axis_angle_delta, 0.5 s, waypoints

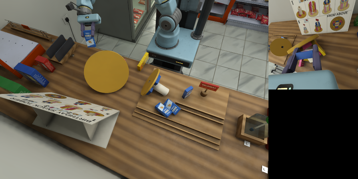R 461 -316 1102, 84 32 -43, 32 -94 -8, 38. Base. Camera 888 171 1604, -42 -25 -87, -40 91 -7

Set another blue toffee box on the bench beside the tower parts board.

position: 0.0 0.0 -0.3; rotation: 0.41 0.75 -0.52 0.1; gripper: 2.8
base: 0.0 0.0 0.0
